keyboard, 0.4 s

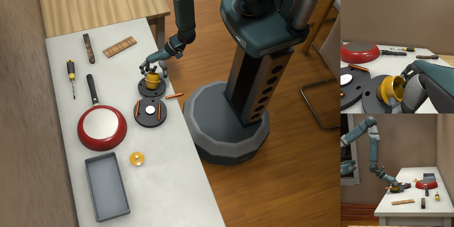R -53 1245 897, -11 86 -51, -98 0 21, 32, tips 15 15 110, 15 79 111, 7 44 72. Base. Camera 1293, 1 87 50, 100 -2 0

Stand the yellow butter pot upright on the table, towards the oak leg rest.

> a1 r21 q1 x15 thumb 0 3 -1 index 0 -2 -1 middle 0 0 -3
